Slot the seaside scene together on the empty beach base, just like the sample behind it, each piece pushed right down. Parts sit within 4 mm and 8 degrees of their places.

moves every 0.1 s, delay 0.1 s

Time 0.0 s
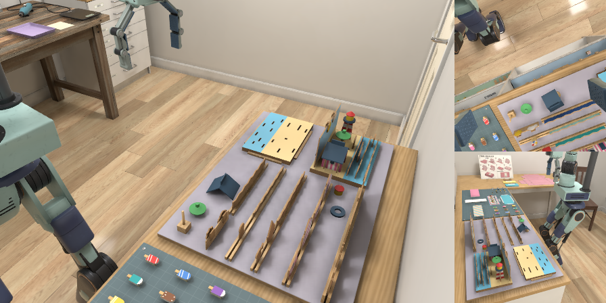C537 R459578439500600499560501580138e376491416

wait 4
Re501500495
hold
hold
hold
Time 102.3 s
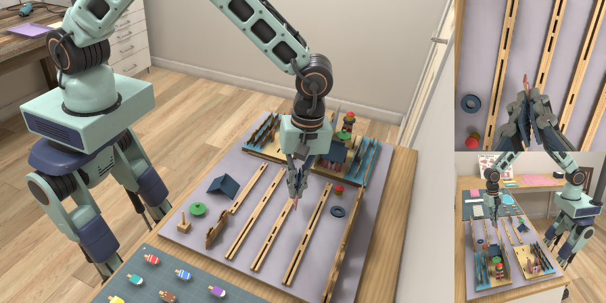C537 R540640403500600499400500496002e470519419

R508495555501481500500
R508496555500481500500
R508495556500480500500
R507495555501481500500
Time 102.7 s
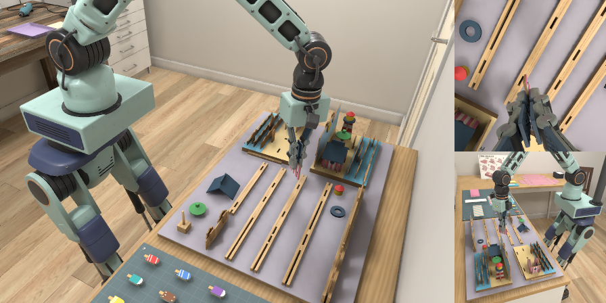C537 R543638427500600499405500467002e472516428

R507495554501481500500
R508496555501481500500
R508496555500481500500
R508495554500481500500
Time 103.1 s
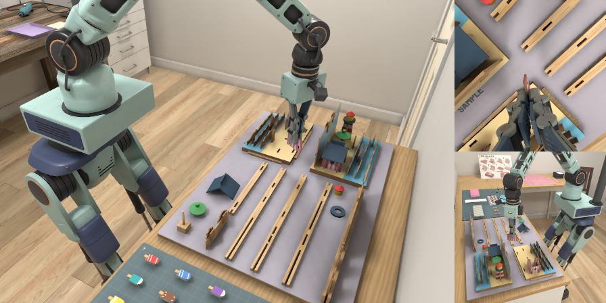C537 R547636451500600500419500441002e476517436

R507496554501481500500
R507496553501482499500
R507497550501483499500
R506498541500485500500
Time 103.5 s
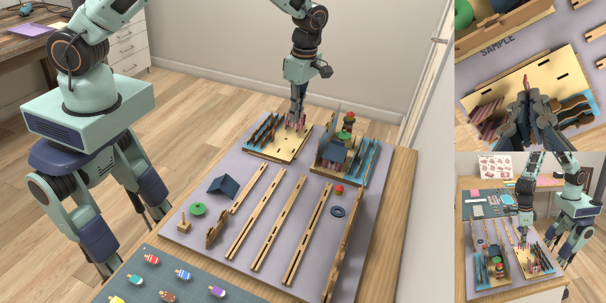C537 R550634475500600500439500421002e481520445

R505500531500489500500
R502501518500494500500
R501502508501497499500
R500503503
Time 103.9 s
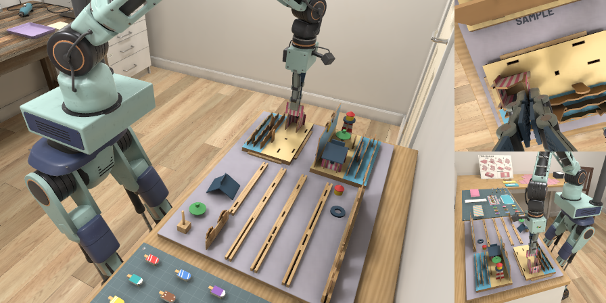C537 R552634489500600499453499412002e484523451

R500503501500500500500
R500501500
hold
hold
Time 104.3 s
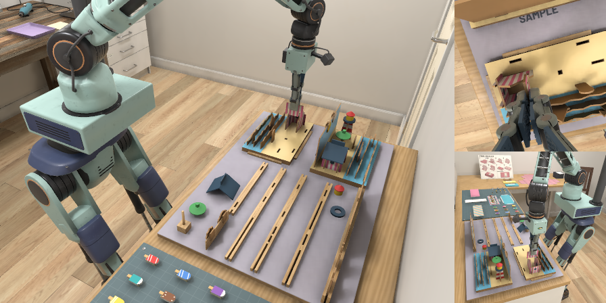C537 R552635489500600500454500411002e484524451

hold
hold
R500502500
R501503500
R501505500
